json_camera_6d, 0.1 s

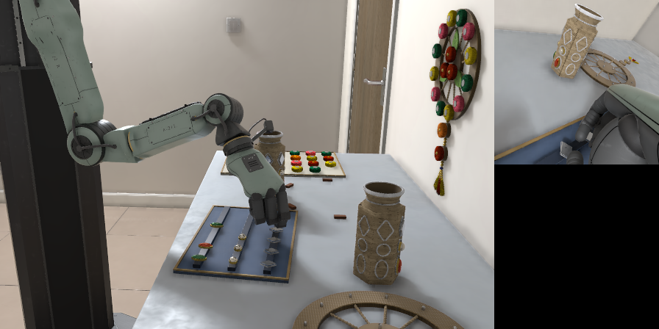R 53 126 975, 15 92 36, 42 27 -86, 7, tips 22 38 129, 24 75 131, 8 52 89, -13 49 79. Camera 431, 1 -96 -29
{"arm": {"position": [0.053, 0.126, 0.975], "rotation": [0.893, -0.283, 0.349, 0.424, 0.273, -0.864], "gripper": 0.007, "thumb": [0.022, 0.038, 0.129], "index": [0.024, 0.075, 0.131], "middle": [0.008, 0.052, 0.089], "ring": [-0.013, 0.049, 0.079]}}

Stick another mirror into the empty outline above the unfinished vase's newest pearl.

{"arm": {"position": [0.061, 0.137, 0.980], "rotation": [0.896, -0.282, 0.343, 0.418, 0.273, -0.867], "gripper": 0.006, "thumb": [0.022, 0.038, 0.129], "index": [0.023, 0.075, 0.131], "middle": [0.008, 0.052, 0.089], "ring": [-0.013, 0.049, 0.079]}}
